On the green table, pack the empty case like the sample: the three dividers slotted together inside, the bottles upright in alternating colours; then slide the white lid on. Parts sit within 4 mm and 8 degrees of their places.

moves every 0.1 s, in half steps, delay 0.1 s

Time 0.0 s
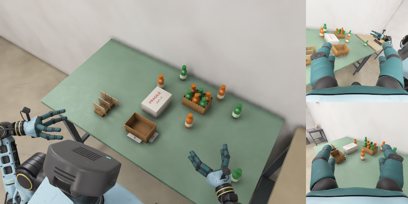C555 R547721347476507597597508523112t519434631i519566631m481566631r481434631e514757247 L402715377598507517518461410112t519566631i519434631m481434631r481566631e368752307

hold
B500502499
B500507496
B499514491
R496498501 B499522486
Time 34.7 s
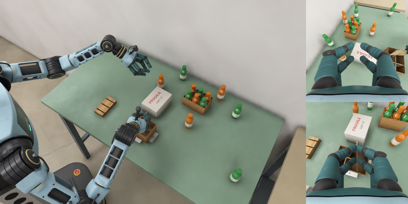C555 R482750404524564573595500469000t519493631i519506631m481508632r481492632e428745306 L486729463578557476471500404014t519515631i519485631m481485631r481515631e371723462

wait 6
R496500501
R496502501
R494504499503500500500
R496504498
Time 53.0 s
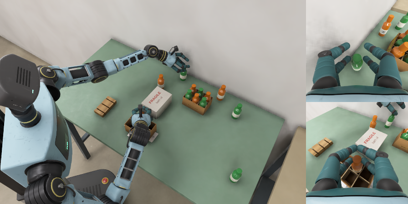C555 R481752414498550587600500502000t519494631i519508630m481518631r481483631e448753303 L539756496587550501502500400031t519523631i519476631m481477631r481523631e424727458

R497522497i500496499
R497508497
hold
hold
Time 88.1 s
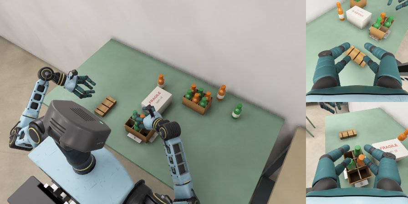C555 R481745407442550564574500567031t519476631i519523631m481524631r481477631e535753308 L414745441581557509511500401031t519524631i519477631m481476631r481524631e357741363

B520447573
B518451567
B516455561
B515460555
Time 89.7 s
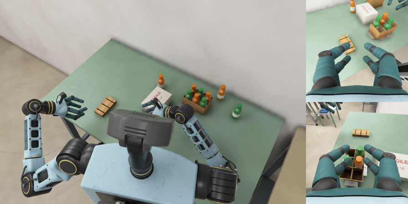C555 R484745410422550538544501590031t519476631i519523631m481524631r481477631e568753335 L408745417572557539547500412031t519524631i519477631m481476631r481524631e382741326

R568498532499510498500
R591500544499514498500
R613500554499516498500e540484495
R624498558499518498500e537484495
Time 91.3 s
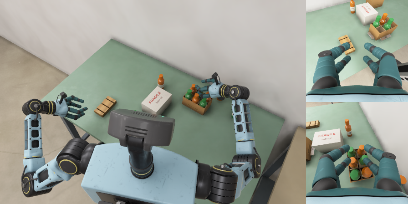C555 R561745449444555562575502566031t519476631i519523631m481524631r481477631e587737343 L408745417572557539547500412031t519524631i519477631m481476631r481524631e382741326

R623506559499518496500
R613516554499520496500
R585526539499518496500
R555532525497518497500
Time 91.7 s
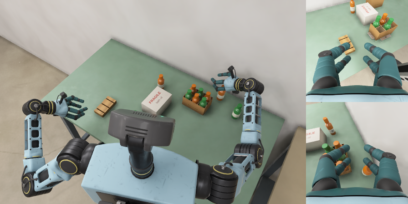C555 R581746460451556567581501558031t519476631i519523631m481524631r481477631e587729351 L408745417572558539547500412031t519524631i519477631m481476631r481524631e382741326

R527526511
hold
R502506499
R499502498
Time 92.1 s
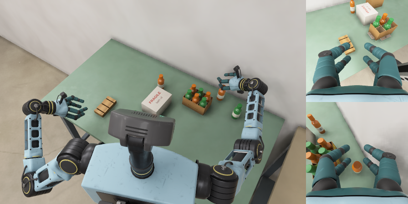C555 R586750462456558569585501553031t519476631i519523631m481524631r481477631e587728352 L408745417572557539547500412031t519524631i519477631m481476631r481524631e382741326

hold
hold
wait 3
R497500497
hold
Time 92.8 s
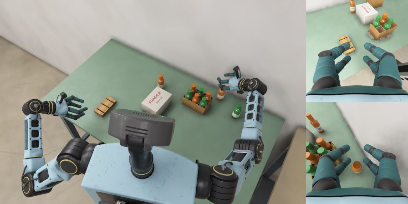C555 R586751462457558569585501553031t519476631i519523631m481524631r481477631e587728352 L408745417572557539547500412031t519524631i519477631m481476631r481524631e382741326

hold
hold
R502488493
R505480488
R507488486
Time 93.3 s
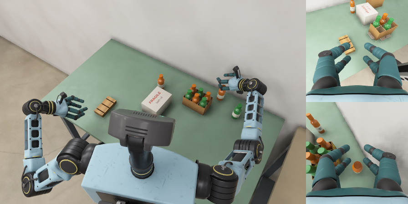C555 R586750462457558569585501553031t519476631i519523631m481524631r481477631e588728351 L408745417572557539547500412031t519524631i519477631m481476631r481524631e382741326

R507506489
R504514492
R502512496
hold
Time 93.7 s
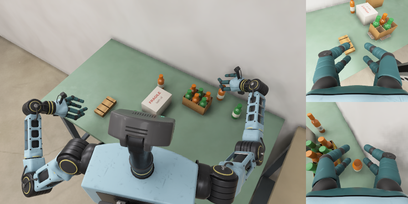C555 R587751460457558569585501553031t519476631i519523631m481524631r481477631e588729350 L408745417572557539547500412031t519524631i519477631m481476631r481524631e382741326

hold
hold
R502510496
R503520497
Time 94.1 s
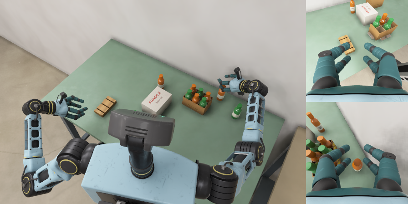C555 R587751460457558569585501553031t519476631i519523631m481524631r481477631e588729350 L408745417572557539547500412031t519524631i519477631m481476631r481524631e382741326

R503528497
R502530499
R500522497
R500512497
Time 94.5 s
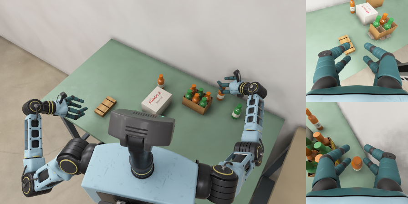C555 R587756460456558569585501553031t519476631i519523631m481524631r481477631e587730350 L408745417572557539547500412031t519524631i519477631m481476631r481524631e382741326

hold
hold
hold
R500500497t500506500i500494500m500495500r500505500 L514498507
R500502497 L530498517
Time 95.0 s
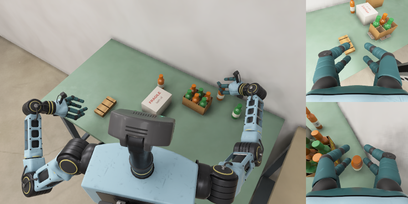C555 R587757460457558569585501553029t519478631i519522631m481523631r481478631e587730350 L409745417572557539547500412031t519524631i519477631m481476631r481524631e382741326

Rt500506500i500494500m500495500r500505500 L557498533500502500500
Rt500506500i500494500m500495500r500505500 L577498548502502499500
Rt500506500i500494500m500495500r500505500 L596500558502504499500
Rt500506500i500494500m500499500r500501500 L605498566
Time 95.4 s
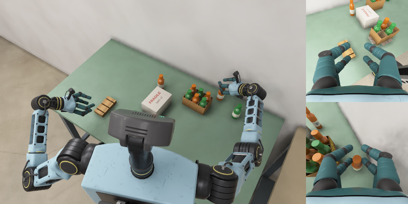C555 R587757460457558569585501553013t519486632i519515631m481518632r481482632e587731350 L420745425573557537546500411031t519524631i519477631m481476631r481524631e381741333

Rt500506500i500494500 L609498568503504497500
Rt500506499i500494499r500500499 L612498568
Rt500506499i500494499 L612498568503502497500e525500589
Rt500505500i500495500 L610496569503502497500e539504593
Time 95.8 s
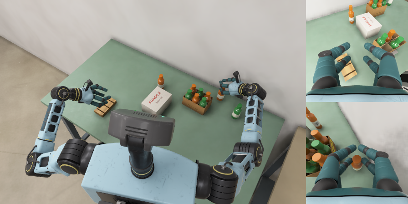C555 R587757460457558569585501553000t519493631i519508631m481518632r481481631e587731350 L439745437574557536544500410031t519524631i519477631m481476631r481524631e382739347

Rt500501500i500498500m500496499r500504499 L610496569e550508594
Rt500502498i500496498m500493498r500507498 L610496569503502497500e560506593
L613496570503502497500e571506592
L613496570503504497500
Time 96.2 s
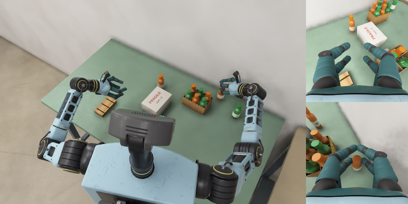C555 R587757460457558569585501553000t519494630i519507631m481517631r481482631e587731349 L458745450575556535542500409031t519524631i519477631m481476631r481524631e391740363

Rt500502499 L613496570
R500496497 L612496568502502499500
R497482497 L613496567502502499500
R497462497501496502500 L613496567502502499500
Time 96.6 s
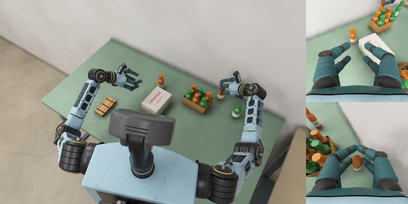C555 R587757460457558569585501553000t519494630i519507631m481517631r481482631e587731349 L477745462577555533540499408031t519524631i519477631m481476631r481524631e405739377

R500428497501492502500e504476517 L613498570503502497500
R500402497502488499500e506462526 L612500568503502497500
R492382494500484500500 L606506565503502497500
R481374487500480500500 L596514558
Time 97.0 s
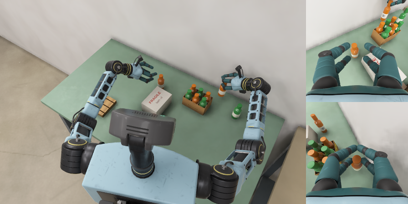C555 R587743460453557567582500558000t519494630i519507631m481517631r481482631e589726352 L496745475578554531538499407031t519524631i519477631m481476631r481524631e423732388

R454386470500476500500 L572524542503502500500
R429406455500476500500 L543528524
R404436442500478500500 L521524509
R390458433500478500500
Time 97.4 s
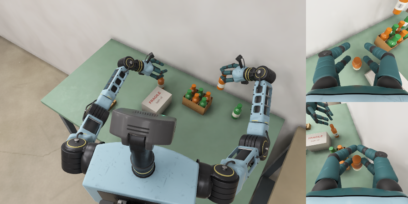C555 R578726454445558560574500567000t519494630i519507631m481517631r481482631e591723351 L506750481579554531536500407031t519524631i519477631m481476631r481524631e433727393

R383482429500480500500e494542474
R383494429498480501500
R381502430500482503500
R381504430500482503500
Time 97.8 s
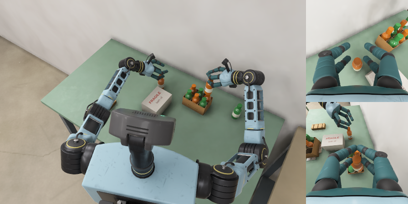C555 R558724443439558554567500575000t519494630i519507631m481517631r481482631e591730346 L506751481579553531537500407031t519524631i519477631m481476631r481524631e434726393

R380506428498482501500
R382506427498480501500 L497498497
R382506427498480501500e480530488
R382506427500480503500e475530492
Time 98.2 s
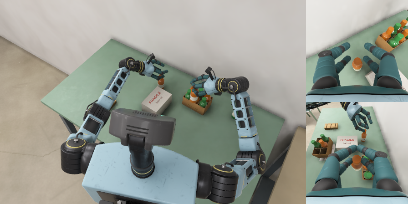C555 R538725431434558548559500581000t519494630i519507631m481517631r481482631e589736342 L506751481579553531537500407031t519524631i519477631m481476631r481524631e434726393

R380506428500482503500e473528496
R380506428500482500500e472524500
R383504429500482500500e470522504
R383504429498480501500
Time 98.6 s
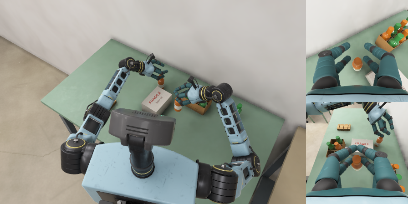C555 R518726419430558541551500586000t519494630i519507631m481517631r481482631e585740341 L506751481579553531537500407031t519524631i519477631m481476631r481524631e434726393

R383504429498480501500
R383504429498482501500
R383506429501484502500
R386512429501484502500e453522513
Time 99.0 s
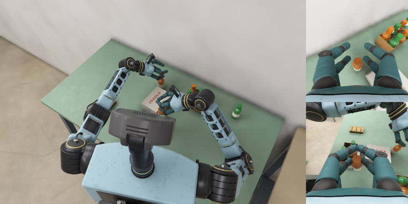C555 R498727407426558534542500591000t519494630i519507631m481517631r481482631e579743343 L506751481579553531537500407031t519524631i519477631m481476631r481524631e434726393

R398530437501482502500e456526503
R418546449500480500500e464526491
R449556467
R476552484498492501500
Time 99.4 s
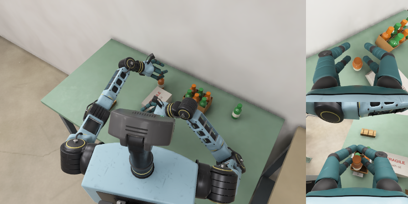C555 R483734398423558526532500595000t519494630i519507631m481517631r481482631e572747343 L506751481579553531537500407031t519524631i519477631m481476631r481524631e434726393

R494536492
R500520497
hold
hold
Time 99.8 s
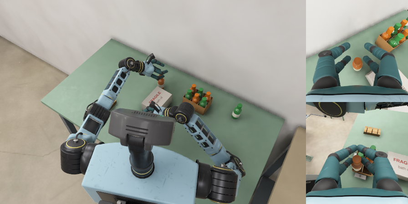C555 R482739397422557525531501595000t519494630i519507631m481517631r481482631e573749340 L506751481579553531537500407031t519524631i519477631m481476631r481524631e434726393

R500498497
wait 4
L497498497
hold
hold
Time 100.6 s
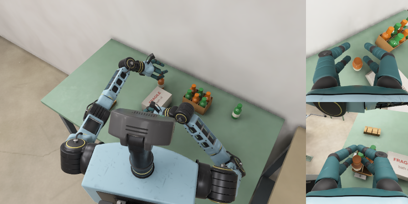C555 R482739397422557525531501595000t519494630i519507631m481517631r481482631e573749340 L506751481579553531537500407031t519524631i519477631m481476631r481524631e434726393

L499498496
hold
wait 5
Rt500501499i500498498
hold
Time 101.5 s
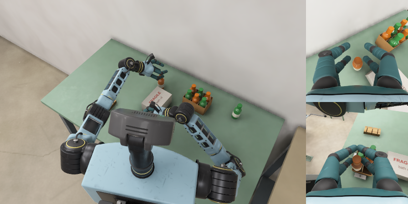C555 R482739397422557525531501595000t519494630i519507630m481517631r481482631e573749340 L506751481579553531537500407031t519524631i519477631m481476631r481524631e434727392

Rt500502500i500497499
Rt500502500
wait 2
R499500498 L501508494
R500500500 L502520493
R500502500 L502528493
L501528494
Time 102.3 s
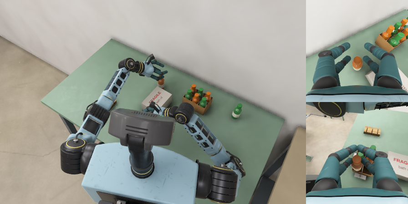C555 R482739397422557525531501595000t519494631i519507631m481517631r481482631e573749340 L506753481579553531537500407031t519524631i519477631m481476631r481524631e434727392

R500502500 L499522496
R500502500
R500502503
hold
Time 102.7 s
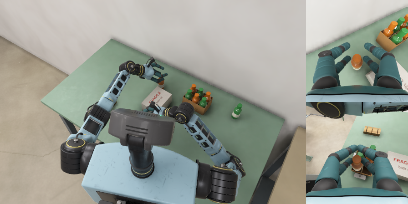C555 R482740398422557525531501595000t519494631i519507631m481517631r481482631e573749340 L506756480579553531537500407031t519524631i519477631m481476631r481524631e434728392

R500504500
R500506497
R500512497
R500512497
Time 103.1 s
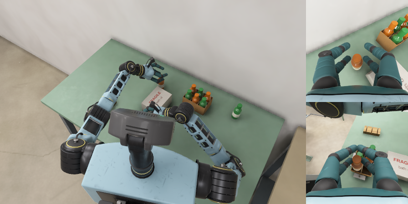C555 R482741398422557525531501595000t519494631i519507631m481517631r481482631e573749339 L506756480579553531537500407031t519524631i519477631m481476631r481524631e434728392

R500510497
hold
hold
hold
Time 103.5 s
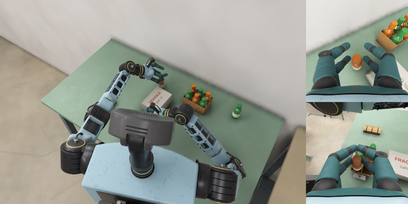C555 R482743398422557525531501595000t519494631i519507631m481517631r481482631e573749338 L506756480579553531537500407031t519524631i519477631m481476631r481524631e434728392

R499516498
R499536498
R500558497
R500568497
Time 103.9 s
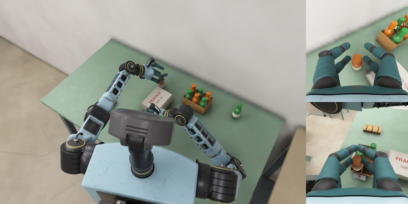C555 R482746398422557525531501595000t519494631i519507631m481517631r481482631e573750336 L506756480579553531537500407031t519524631i519477631m481476631r481524631e434728392

R500562497e498514470
R500544497
R500524497
hold
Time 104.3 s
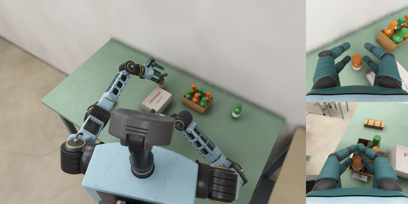C555 R482756398422557525531501595000t519494631i519507631m481517631r481482631e573752332 L506756480579553531537500407031t519524631i519477631m481476631r481524631e434728392

hold
hold
L500502497t500494500i500506500m500505500r500494500
Rt500497500i500502500m500497499r500503499
Rt500489501i500510501m500503500r500498500 Lt500494500i500506500m500505500r500494500
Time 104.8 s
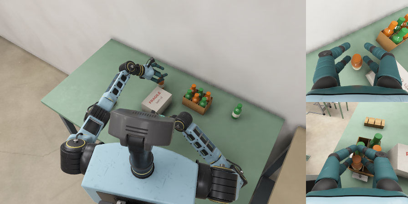C555 R482757398422557525531501595000t519494631i519507631m481517631r481482631e574752332 L506757480579553531537500407026t519521631i519479631m481478631r481521631e434728392

Rt500485501i500515501m500506500r500495500 Lt500494500i500506500m500505500r500494500
Rt500486500i500514500m500506500r500495500 Lt500494500i500506500m500505500r500494500
Rt500492500r500496500 Lt500494500i500506500m500501500r500499500
Lt500494500i500506500m500500499r500500499
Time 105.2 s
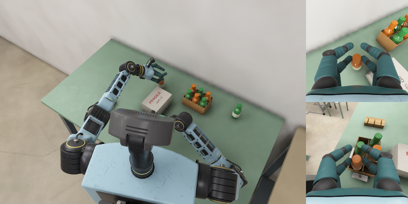C555 R482757398422557525531501595026t519478631i519521631m481522631r481478631e574752332 L506757480579553531537500407011t519514631i519486631m481482632r481517632e434728392

R500496497 Lt500494500i500506500m500500499
R500482497 Lt500494499i500506499
R504466499500502500500 Lt500498499i500502499m500502499r500497499
R528452505501510502500 Lt500497498i500505497m500507498r500492498
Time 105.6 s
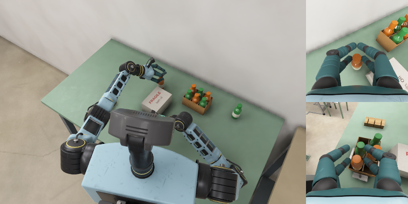C555 R482755398422557525531501595031t519476631i519524631m481524631r481476631e574752333 L506757480579553531537500407000t519507631i519492631m481481631r481518631e434728392

R557448512501520502500 Lt500493496i500511494m500514495r500485495
R590456521501522502500e545484478 Lt500489494i500518490m500520492r500479491
R613470526501520502500e554480468 Lt500496498i500508496m500511496r500489496
R627484530501518502500e559478461 Lt500500501i500502499m500505499r500495498
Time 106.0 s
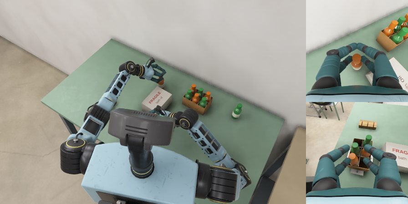C555 R493747401425557533541501591031t519476631i519524631m481524631r481476631e580749330 L506757480579553531537500407000t519505629i519494630m481483631r481516631e434728392

R631492532503516500500e559474458 L500496497t500500501i500501500
R631496532502518499500e553472458 L497480497500502500500t500500499
R631498532500518500500e548472457 L496458495t500499499i500502499
R631498532500520500500e542474460 L492424491500506500500
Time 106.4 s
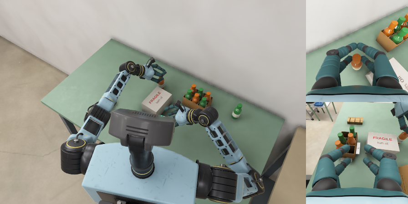C555 R515746407428556541550500587031t519476631i519524631m481524631r481476631e590745322 L506755480579553531536500407000t519507630i519493630m481482631r481517631e434728392

R631498532501520502500e536476462 L486398480500508500500e485484510
R631498532503522500500e531476469 L474384462502514499500i500503499
R631500532501522502500e525478474 L460388442502516499500
R631498532500522500500e522480479 L448408419500518500500
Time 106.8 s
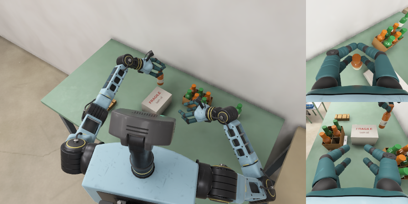C555 R538745413433555549559500581031t519476631i519524631m481524631r481476631e596740316 L503739477580553527532501405000t519507630i519494630m481482631r481517631e428727392

R631498532500520500500e518482487 L438428398499516498500
R631498532502520499500 L435444385499514498500t500498499
R631500532503522500500 L433454379499514498500
R631498532503522500500 L433462376497512500500
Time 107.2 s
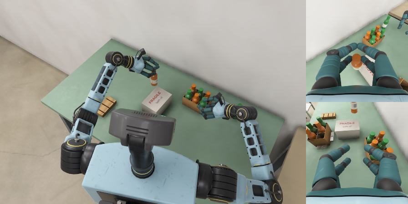C555 R560745419438555557568500573031t519476631i519524631m481524631r481476631e599737314 L494727460582553521524501403000t519507630i519494630m481482631r481516631e414733386

R632498530501522502500 L432466375497512500500t500498500
R631498532500520500500 L433468373498512501500e428522445
R631502532500520500500 L433470373498514501500
R625508531502520499500 L434472375497516500500
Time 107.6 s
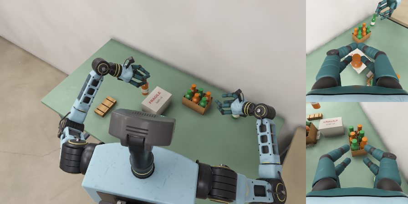C555 R582745425445554564576501565031t519476631i519524631m481524631r481476631e601734317 L482721439583553517519501402000t519507631i519494630m481482631r481516631e401737376

R617516527502522499500 L434480375497516500500
R586526519502520499500 L436504379497518500500e445518421
R556532511502518499500 L442536390498520501500e456528409
R527528504 L456574419498518501500
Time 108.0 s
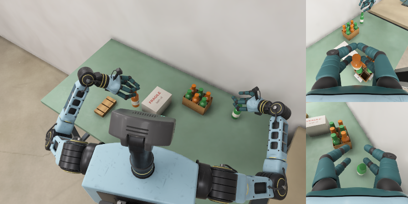C555 R601748429452553570583501556031t519476631i519524631m481524631r481476631e601733320 L472719418584553510511501401000t519507631i519493630m481482631r481516631e391740363

L473598449498516501500
R503508500 L487594475
L494576490
L496546495500504500500
